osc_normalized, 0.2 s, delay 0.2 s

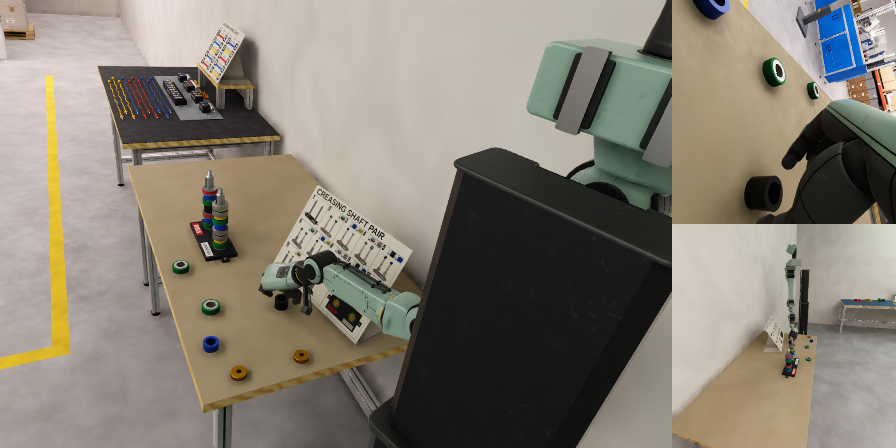R 109 679 54, 42 26 -87, -53 85 0, 39, tips 20 16 149, 19 94 150, 8 54 83, -13 49 75. Base. Camera -596 -134 947, 63 58 -51, 72 -68 13

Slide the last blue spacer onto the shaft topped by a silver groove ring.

[0.118, -0.276, 0.070, -0.037, 0.076, -0.110, 0.34, 0.000, 0.000, 0.000, 0.000, 0.000, 0.000, 0.000, 0.000, 0.000, 0.000, 0.000, 0.008, 0.000, 0.000, 0.000]
